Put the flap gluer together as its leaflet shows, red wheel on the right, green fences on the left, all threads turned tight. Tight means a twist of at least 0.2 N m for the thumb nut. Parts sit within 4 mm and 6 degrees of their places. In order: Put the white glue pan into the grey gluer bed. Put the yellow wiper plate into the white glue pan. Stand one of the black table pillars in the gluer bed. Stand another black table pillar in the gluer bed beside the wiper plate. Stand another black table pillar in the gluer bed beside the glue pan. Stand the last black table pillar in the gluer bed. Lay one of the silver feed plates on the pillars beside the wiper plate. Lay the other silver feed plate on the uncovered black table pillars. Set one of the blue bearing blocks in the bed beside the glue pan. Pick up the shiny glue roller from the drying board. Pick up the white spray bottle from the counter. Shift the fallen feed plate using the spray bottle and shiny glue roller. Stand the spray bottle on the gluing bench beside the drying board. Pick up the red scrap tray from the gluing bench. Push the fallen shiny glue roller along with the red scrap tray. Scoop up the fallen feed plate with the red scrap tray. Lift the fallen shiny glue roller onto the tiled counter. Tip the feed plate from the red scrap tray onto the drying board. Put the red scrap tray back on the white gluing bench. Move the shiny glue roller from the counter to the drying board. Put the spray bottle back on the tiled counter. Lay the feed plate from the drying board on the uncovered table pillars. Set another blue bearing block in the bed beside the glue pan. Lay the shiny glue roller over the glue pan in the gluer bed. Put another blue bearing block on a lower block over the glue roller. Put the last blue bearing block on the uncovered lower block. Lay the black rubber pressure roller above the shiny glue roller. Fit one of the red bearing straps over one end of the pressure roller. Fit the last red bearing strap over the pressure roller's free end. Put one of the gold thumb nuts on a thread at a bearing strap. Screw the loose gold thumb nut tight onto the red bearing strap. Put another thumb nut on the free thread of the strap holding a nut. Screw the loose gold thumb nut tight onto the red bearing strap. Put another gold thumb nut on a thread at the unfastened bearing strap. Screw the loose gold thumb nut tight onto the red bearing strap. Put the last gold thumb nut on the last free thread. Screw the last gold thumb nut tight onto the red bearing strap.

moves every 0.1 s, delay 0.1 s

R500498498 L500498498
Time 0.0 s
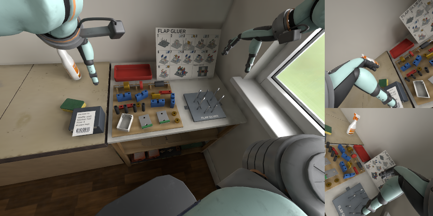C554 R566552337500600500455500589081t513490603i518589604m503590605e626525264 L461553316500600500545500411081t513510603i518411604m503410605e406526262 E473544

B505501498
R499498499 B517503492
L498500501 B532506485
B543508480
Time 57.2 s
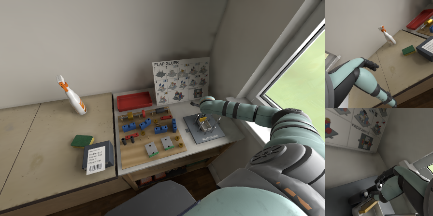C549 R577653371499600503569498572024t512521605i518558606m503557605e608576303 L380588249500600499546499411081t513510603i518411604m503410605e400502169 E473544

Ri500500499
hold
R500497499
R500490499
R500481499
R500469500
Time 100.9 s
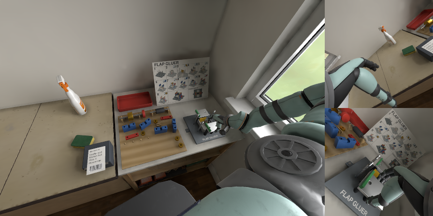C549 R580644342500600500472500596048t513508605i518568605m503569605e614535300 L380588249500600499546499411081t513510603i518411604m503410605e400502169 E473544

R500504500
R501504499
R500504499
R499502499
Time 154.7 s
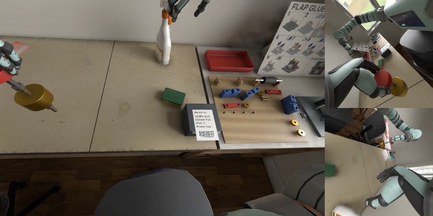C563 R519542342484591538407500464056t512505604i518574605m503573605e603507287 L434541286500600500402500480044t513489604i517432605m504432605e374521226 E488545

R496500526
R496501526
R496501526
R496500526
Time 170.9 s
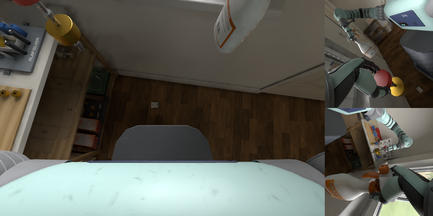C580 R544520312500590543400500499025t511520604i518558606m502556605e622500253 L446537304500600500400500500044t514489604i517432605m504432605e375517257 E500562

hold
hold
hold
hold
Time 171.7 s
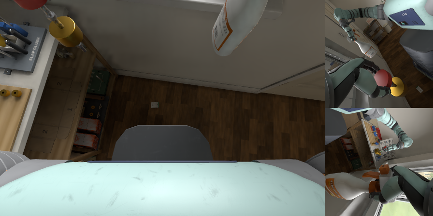C580 R543523312500590543400500500025t512520604i518558606m503556605e622500253 L447540305500600500400500500044t514489604i517432605m504432605e375518257 E500562

R495529497 L504531497
R495535496 L504536497
R494538496 L504539496
R493539497 L505541496
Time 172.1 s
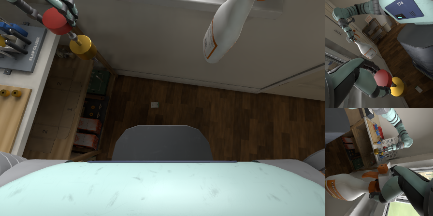C580 R541537312500590543400500500025t512520604i518558606m503556605e624504253 L448554304500600500400500500044t514489604i517432605m504432605e374521256 E500562

R493540497 L505541497
R493540497e496504513 L504540497
R493540496e495504515 L504541496
R494540496e494506517 L505541496
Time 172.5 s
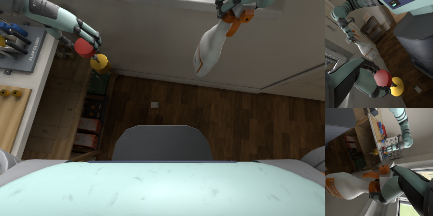C580 R538557312500590543400500500025t512520604i518558606m503556605e623506258 L450574303500600500400500500044t514489604i517432605m504432605e373526257 E500562

R494540496500500500500e492508520 L505541496
R493540496e491512523 L505541497
R493540496 L505540497
R494540496e495529523 L505540497
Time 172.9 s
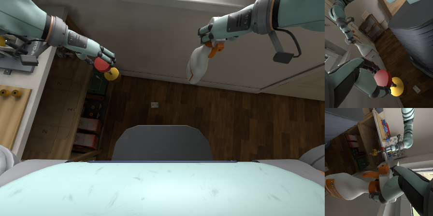C580 R535577311500591542400500500025t512520604i518558606m503556605e621510266 L453594302500600500400500500044t514489604i517432605m504432605e374535260 E500562

R494540496 L504540497
R494541496e498546517 L505540496
R494541496e500554512 L505541496t502463488e507525509
R495540496e499553507 L505541497e509524509
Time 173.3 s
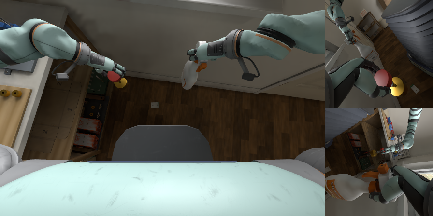C580 R532597310500591542400500499025t512520604i518558606m503556605e620526274 L455614302500600500400500500044t514489604i517432605m504432605e376546264 E500562

R494540496e497551503 L505540497
R494540496e496552498 L504540496
R495540495e495553492 L504541497
R495540495e494552488 L505541497
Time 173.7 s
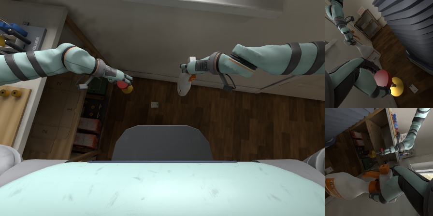C580 R529616308500591542400500500025t512520604i518558606m503556605e619549275 L457634300500600499400500500044t513489604i517432605m504432605e379557266 E500562

R495541495e492551484 L505541497
R495541495e490550481 L505540497
R495540495e488547478 L505540497
R495540495e485544476 L504541497
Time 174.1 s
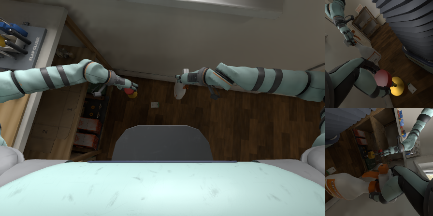C580 R527636307500591542400500500025t512520604i518558606m503556605e616572268 L459654300500600500400500500044t513489604i517432605m504432605e385570267 E500562

R495540495e483541475 L504540497
R495541495e480538475 L505540497
R495541495e478534477 L505540497
R495540495e479526484 L505540498501500500500
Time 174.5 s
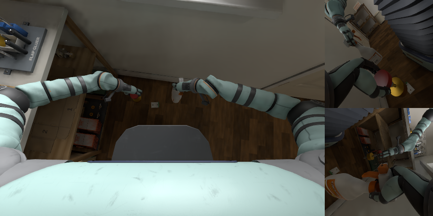C580 R524656305500591542400500500025t512520604i518558606m503556605e609591257 L461674299500600499400500500044t513489604i517432605m504432605e394583266 E500562

R495539495e479520493 L504540498
R495536496e480515498 L504537498
R496530496e482511501 L504531498
R497523496 L503524499
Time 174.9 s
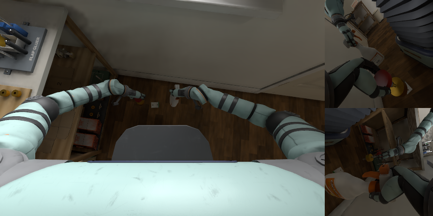C580 R522675304500591542400500500025t512520604i518558606m503556605e600600252 L463693298500600500400500500044t513489604i517432605m504432605e406596263 E500562

R498515497 L502516499
R499509498 L502509499
R499502498 L501503499
hold
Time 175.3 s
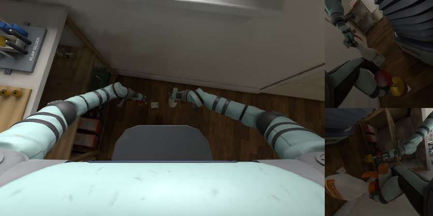C580 R521685303500591543400500500025t512520604i518558606m503556605e595603252 L464702298500600500400500500044t513489604i517432605m504432605e415602261 E500562

R500496499
hold
hold
hold
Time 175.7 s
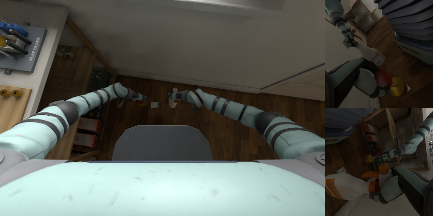C580 R521685303500591542400500500025t512520604i518558606m503556605e594603252 L464703298500600500400500500044t513489604i517432605m504432605e416603261 E500562

R500496500
L499497500
hold
hold
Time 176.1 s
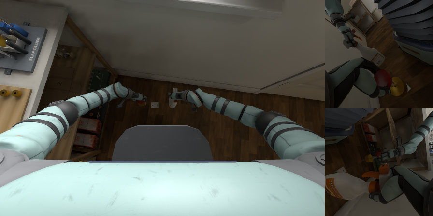C580 R521685303500591542400500500025t512520604i518558606m503556605e594603252 L464703298500600500400500500044t513489604i517432605m504432605e416603261 E500562

hold
R499499499e497506497 L500500499e502504502
R499506498499500500500e494522481 L500507497499500500500e497509504
R500515496e490538469 L500516497e491518508
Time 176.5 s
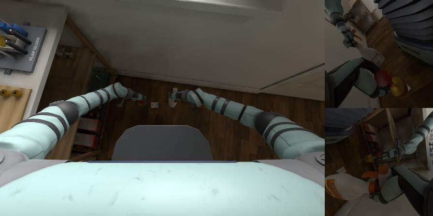C580 R521685303500590543400500500025t512520604i518558606m503556605e594604251 L464703298500600500400500500044t513489604i517432605m504432605e416603261 E500562

R501522497e487544468 L500522498e490524509
R500525499500500500500e483542473 L500525499500500500500e493526509
R500521499e485537479 L500522499e492524509
R500516499e489533483 L500517500e488522510
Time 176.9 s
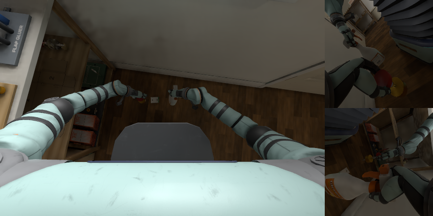C584 R521684295500591540400500499025t512520604i518558606m503556605e588609232 L464702290500600499400500500044t513489604i517432605m504432605e413600258 E500562

R500514499e490531485 L500515500e487520511
R500513500e490530486 L500514501e487519513
R500511501e488530486 L500512502e486517514
R500506502502501500500e488529486 L500507503501500500500e483513517
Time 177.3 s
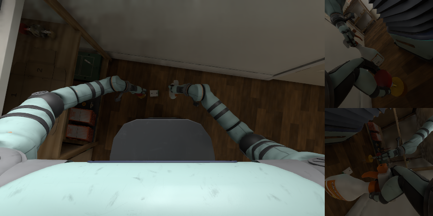C588 R521679288499591541400500499025t512520604i518558606m503556605e583610218 L464697282500600499400500500044t513489604i517432605m504432605e407596255 E500562

R500499502e487518489 L500499503e489506513
R500494501e490506495 L500495502501500499500e497501505
hold
R500498498501500500500
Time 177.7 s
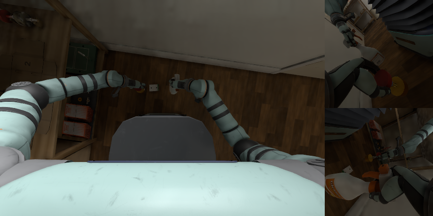C591 R521671284500591542400500500025t512520604i518558606m503556605e579608207 L464689279500600500400500500044t513489604i517432605m504432605e402589255 E500562

L501498498
hold
B508498502
B522493506
